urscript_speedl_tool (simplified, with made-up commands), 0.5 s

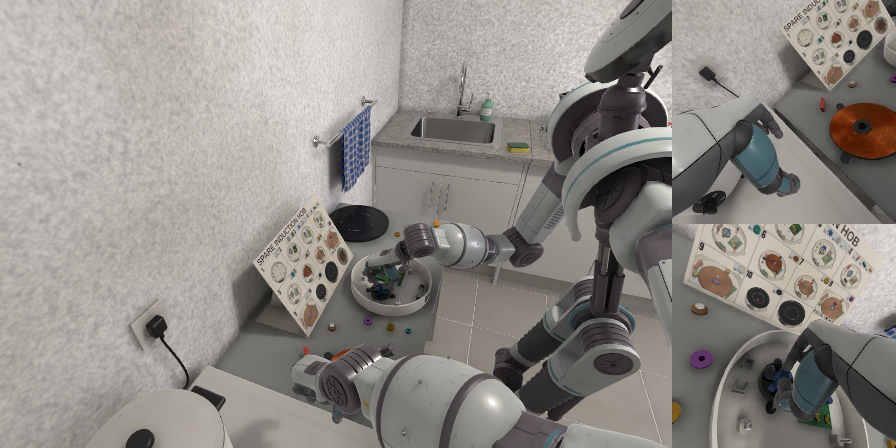R 115 879 918, 2 100 0, -82 1 57, 6, tips 24 38 134, 27 73 135, 9 55 79. L -67 747 433, -1 100 0, 77 1 -63, 50, tips 21 -10 153, 21 -106 155, 8 -54 93. Base. Camera 1702, -2 56 83, 100 4 0

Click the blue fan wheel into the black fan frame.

right: speedl(in_tool([0.000, 0.000, 0.006, 0.02, 0.01, 0.00]), a=5)
right: rq_move(255)
right: set_thumb([0.000, 0.000, 0.000])
right: set_index([0.000, 0.000, 0.000])
right: set_middle([0.000, 0.000, 0.000])
left: speedl(in_tool([0.000, 0.000, 0.000, 0.00, 0.00, 0.00]), a=5)
left: rq_move(149)
left: set_thumb([0.000, 0.000, 0.000])
left: set_index([0.000, 0.000, 0.000])
left: set_middle([0.000, 0.000, 0.000])
set_base([0.000, 0.000, 0.000])
